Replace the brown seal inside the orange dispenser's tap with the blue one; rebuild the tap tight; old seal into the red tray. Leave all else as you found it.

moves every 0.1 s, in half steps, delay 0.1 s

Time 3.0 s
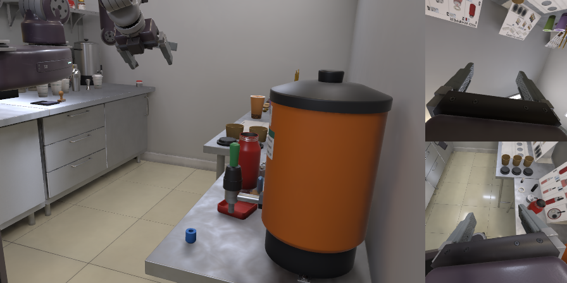C515 R461513486520567572598483489094e419414428 L466500583597511520480498598094e403427558

R494596401442468490500
R500602378433460485500e537524505
R513598359427454481500e541528503
R530586347426448475500e545530501
R549570345426442469500e549532501
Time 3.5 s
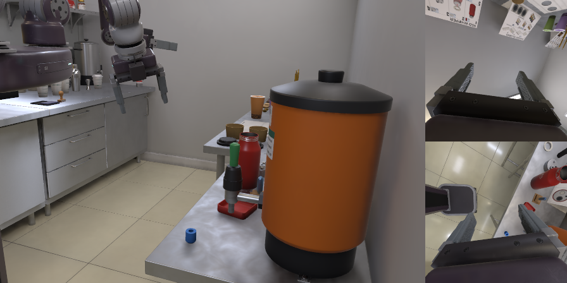C515 R462538457513594530591476535094e428419429 L467500583597512520480498598094e403427558

R565554357428436465500e548538499
R577538378436434462500e549540497
R592524408447430457500
R591514440455430457500e542542491
R582506468463434460500e540540490
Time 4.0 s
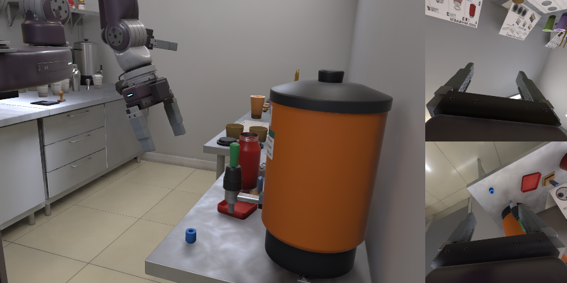C515 R482550426540591492545488589094e440429426 L467500583597512520480498598094e403427558

R571500496476440463500e535536490
R557498513484446466500e530532488
R541496521491454471500
R526496523496464478500
R516496519499476483500
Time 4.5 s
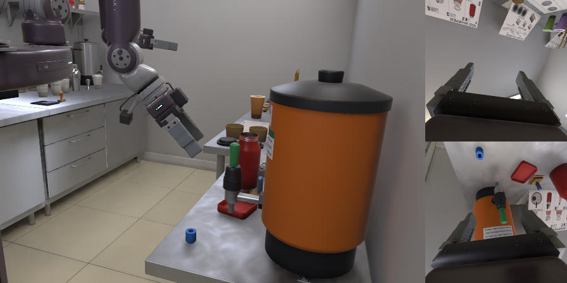C515 R498550427566575504495499600094e449438423 L467500583597512520480498598094e403427558

R507496510499486489500
hold
hold
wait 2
R497498499
R496496497
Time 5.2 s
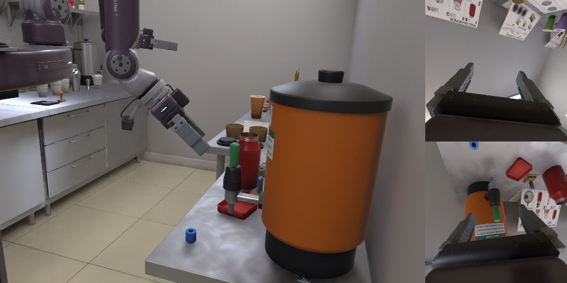C515 R499550429570571509487500599094e450441422 L467500583597512520480498598094e403427558

hold
R496498497
hold
hold
R517504499502500499460
R538510500502500499460
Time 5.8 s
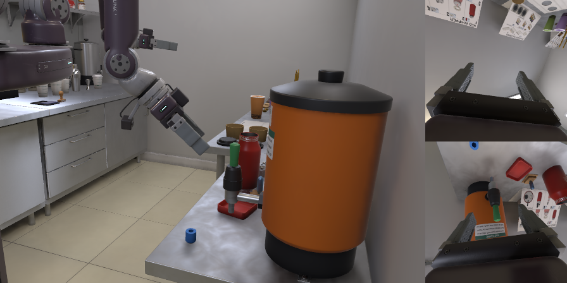C515 R499550429570571509487500599089e450441422 L467500583597512520480498598094e403427558

R554514501500500500474
R559512503
R556512502
R547508502
R539506504
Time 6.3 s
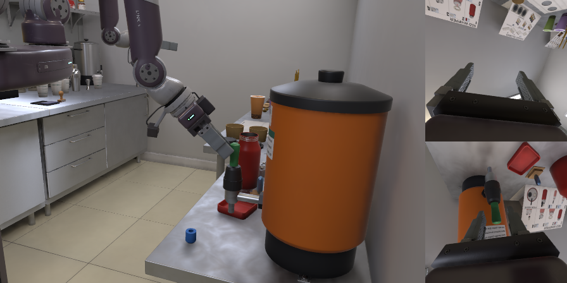C515 R514554430570571509487500599047e455446422 L467500583597512520480498598094e403427558

R532504503502500499500
R518502500
hold
R499498498
R499498498500500500460
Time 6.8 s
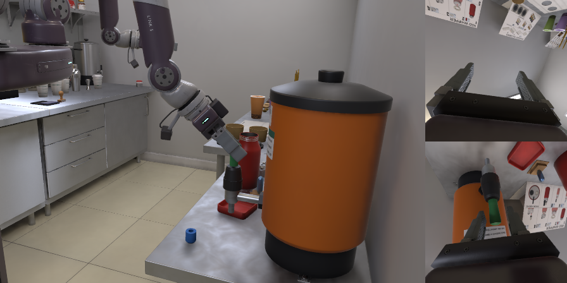C515 R520555430570571510487500599047e457449422 L467500583597512520480498598094e403427558

R499498498500500500460
R499498498500500500464
hold
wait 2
R496482497
R496466500
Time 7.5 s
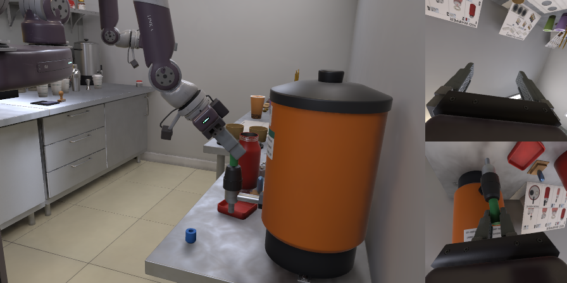C515 R520555431570571510487500599021e457449422 L467500583597512520480498598094e403427558

R486462509500498500500
R473472523500494500500
R459500539500490500500
R450530550500486500500
R457562545502486499500
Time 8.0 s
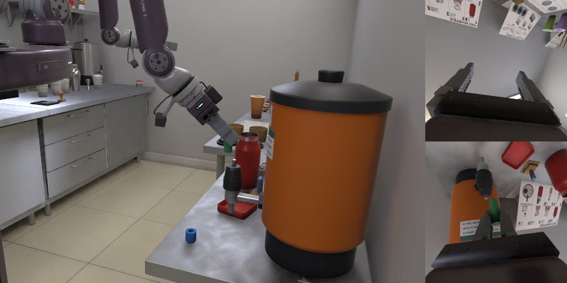C515 R515549435570571512483500599021e453443425 L466500583597511520480498598094e403427558

R466584531502490499500
R476594520500492500500
R479596516500494500500
R480598514502496499500
R482598513502496499500
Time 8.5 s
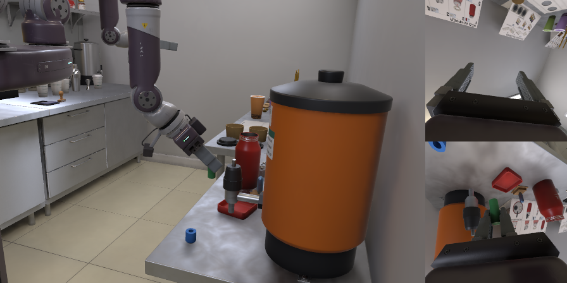C515 R507571444568571518474500597021e457462431 L467500583597512520480498598094e403427558

R486592509500496500500
R492584502
R495564498
R496542497
R498526496
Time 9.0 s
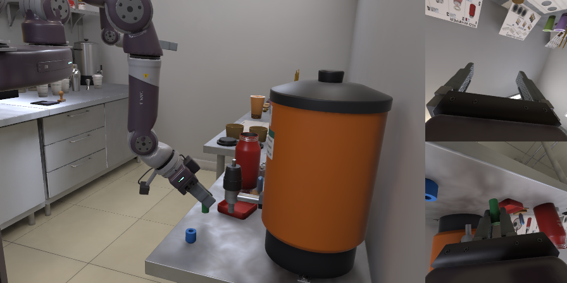C515 R505594447568571520472500596021e459484433 L467500583597512520480498598094e403427558

R498518496
R499510498
hold
hold
R499500498500500500525
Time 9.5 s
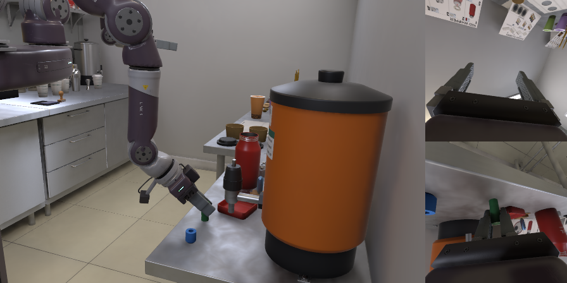C515 R505598447568571520472500596021e458489433 L466500583597512520480498598094e403427558

hold
hold
hold
R496494497
R487480495
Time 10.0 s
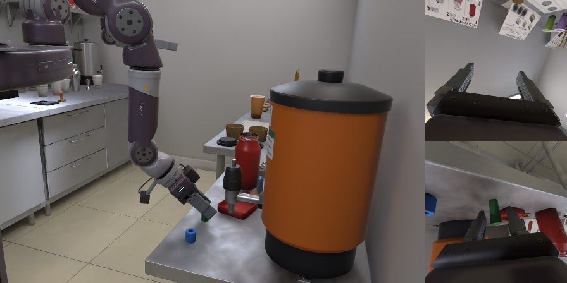C515 R505598447568571520472500596046e458489433 L467500583597512520480498598094e403427558

R478462490500500500514
R474444483501502502500
R476436478499504507500
R491438471495506518500
R507446464493508528500
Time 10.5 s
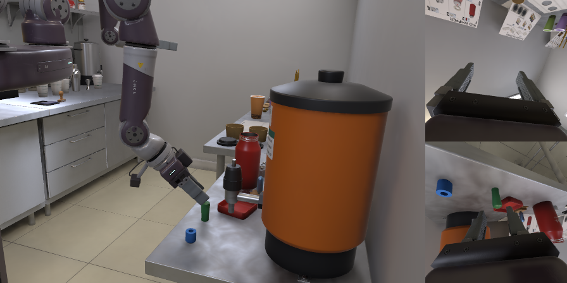C515 R499586443565574518474500597048e458477432 L467500583597511520480498598094e403427558

R515448457492510535500
R517450457493512536500
R521452459493512536500
R521458466492510535500
R519470475494506529500
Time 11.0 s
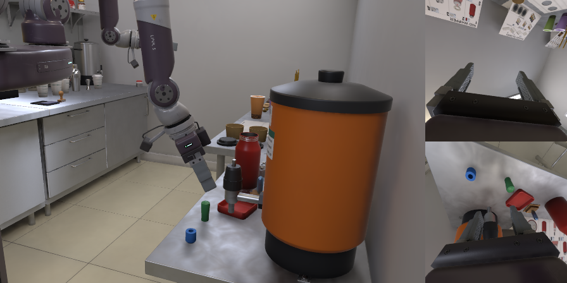C515 R504574433541591508483499599060e459456426 L467500583597511520480498598094e403427558

R520484482496504524500
R523490483496504520500
R520494491499502521500
R528504498499502527500
R536514501496502533500
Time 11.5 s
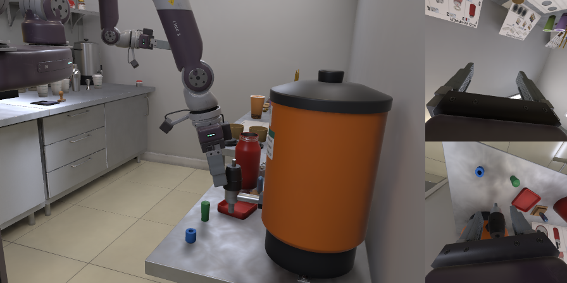C515 R510571430521598504486499599060e462453423 L467500583597512520480498598094e403427558

R536516501495500531500
R527512501496500524500
R513506500500500513500
hold
hold
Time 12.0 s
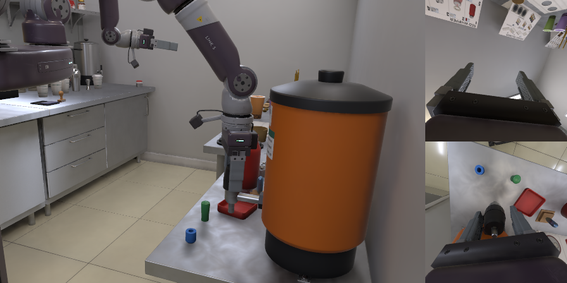C515 R517574430499600501487499599060e468467424 L467500583597512520480498598094e403427558

R496498497499500498500
hold
hold
R501498497500500500460
R500498496500492500460
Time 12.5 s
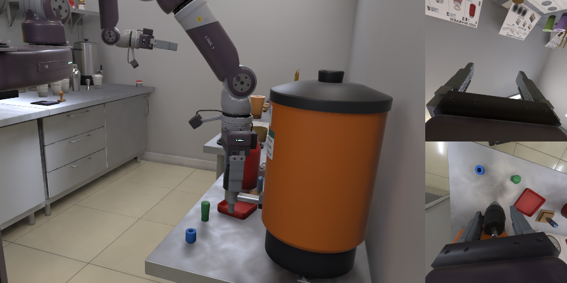C515 R517574430500600500487500599057e468467424 L467500583597512520480498598094e403427558

R499496498502454499460
R500496500502414499490
R500496500502392499490
R500496500502388499490
R498496501502388499500
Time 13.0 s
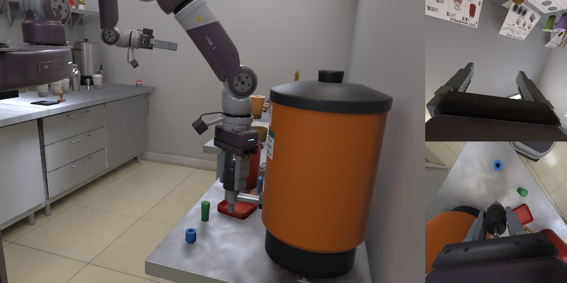C515 R517574429500600500432500573042e468467423 L467500583597511520480498598094e403427558

R498496501502388499500
R498496501502388499500
R498496501503390501500
R498496501503390501500
R498496501503396501511
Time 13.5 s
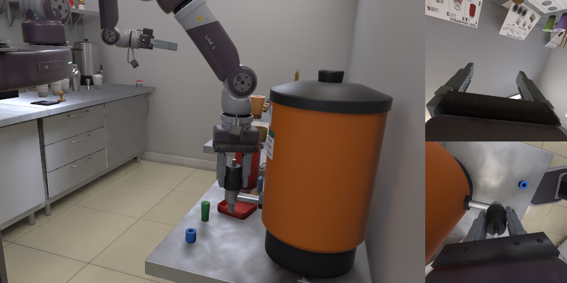C515 R517574429500600500402500479042e468467424 L467500583597512520480498598094e403427558

R498496501502434499500
R498498501502476499500
hold
R496500497501508502500
R498498496501548502500
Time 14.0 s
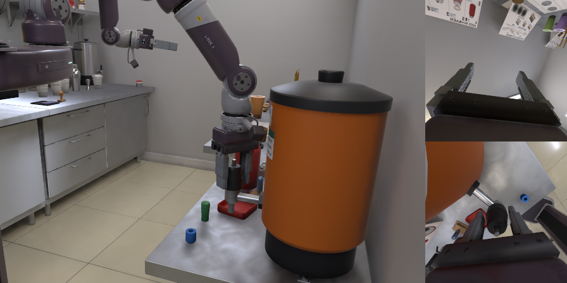C515 R517573430500600500418501443053e468467424 L467500583597512520480498598094e403427558

R498498496500590500500
R499498498500610500500
R497498499498612501500
R497498499498612501500
R497498499500614500500
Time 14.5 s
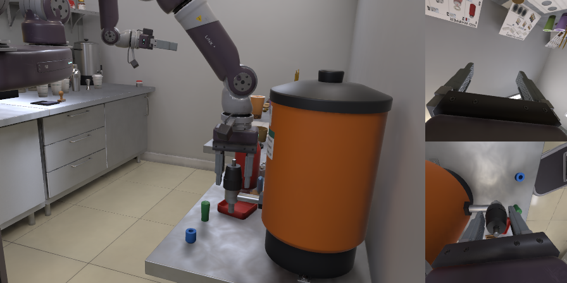C515 R517573430500600500403500524053e468467423 L467500583597512520480498598094e403427558

R497498499500614500500
R498500496501614502500
R498500496501614502500
R499498498500614500500
R499496498500612500500
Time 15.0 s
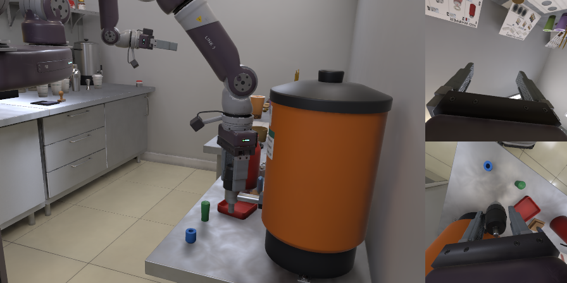C515 R517574430500600500473499596053e468467423 L467500583597512520480498598094e403427558

R497498499500612500500
R496500497498614501500
R497498499498614501500
R499498498500614500500
R499498498500612500500
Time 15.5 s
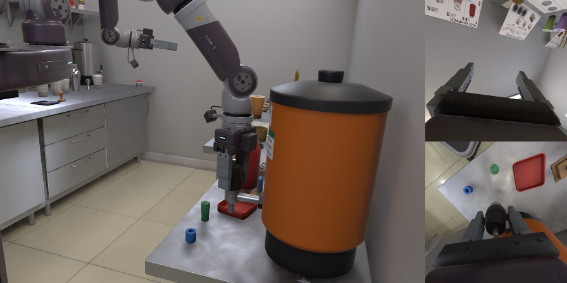C515 R517573430500600500570500572053e468467424 L467500583597512520480498598094e403427558

R497498499500614500500
R497498499500614500500
R499498498500614500500
R499498498500614500500
R499498498500612500500
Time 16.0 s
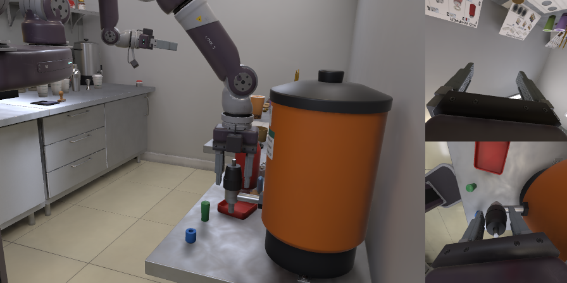C515 R517573430500600500597500476053e468467423 L467500583597512520480498598094e403427558

R496498497500606500500
R496500497500568500500
R499498498
R499498498
R499498498500500500460
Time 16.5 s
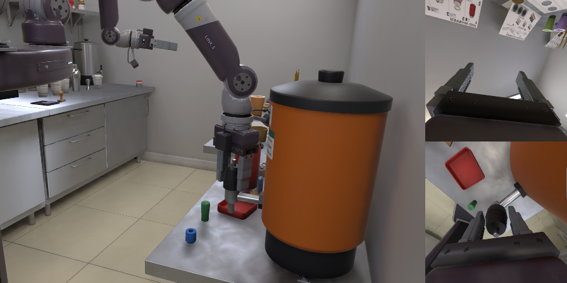C515 R517573430500600501565501424053e468467423 L467500583597512520480498598094e403427558

R497500499500500500460
R497498499500500500460
R497498499500500500490
R497498499500492500490
R497498499500452500490
R497498499499410498500
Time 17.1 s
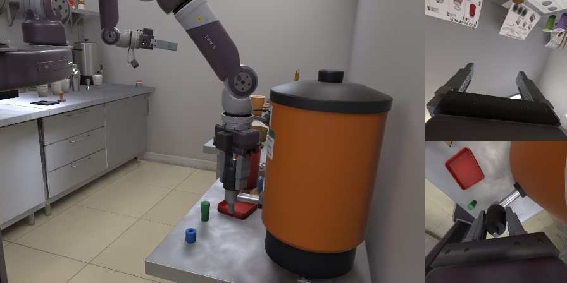C515 R517573430500600501567501426042e468467423 L467500583597512520480498598094e403427558

R497498499499390498500
R497498499502388499500
R499498498502386499500
R499498498502386499500
R499498498502386499500
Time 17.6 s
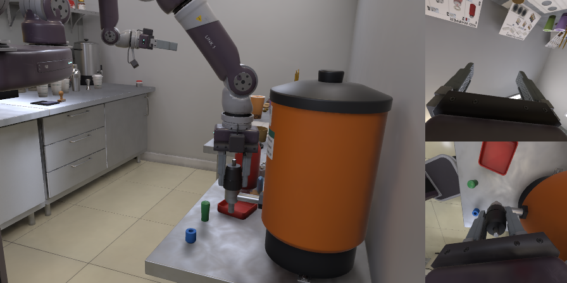C515 R517573430500600500599500510042e468467423 L467500583597511520480498598094e403427558

R499498498502388499500
R499498498502386499500
R500498500504386498500
R500498500504388498500
R500498500504388498500
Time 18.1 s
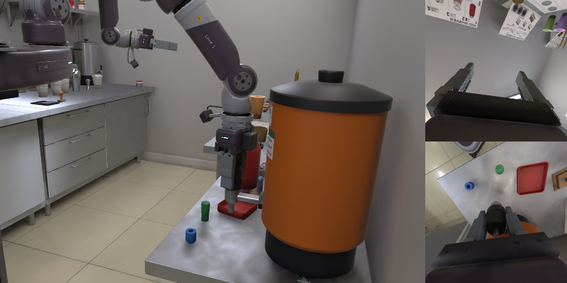C515 R517573429499600500541501591042e468467424 L467500583597512520480498598094e403427558

R500498500504386498500
R500498500504386498500
R500498500503386501500
R501498502503386501500
R501498502503386501500
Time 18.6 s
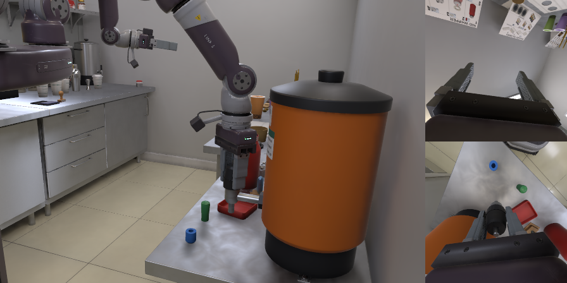C515 R517573429500600499442501581042e468467424 L467500583597511520480498598094e403427558

R501498502503386501500
R499498503503388501500
R499498503503386501500
R499498503503386501500
R499498503503394501511
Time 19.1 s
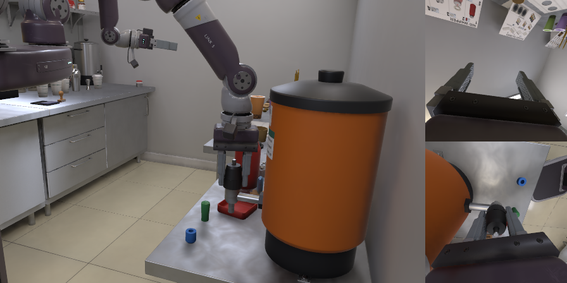C515 R517573429500600499400500491042e468467423 L467500583597512520480498598094e403427558

R499498503503434501500
R497498499501476502500
R496498497500496500500
hold
hold
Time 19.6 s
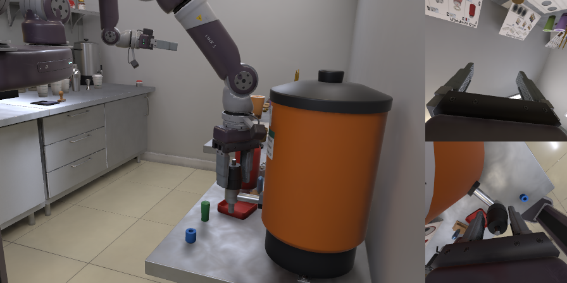C515 R517573430500600500418500443053e468467423 L467500583597512520480498598094e403427558

hold
hold
R497500499500546500500
R497500499500594500500
R498498496500612500500
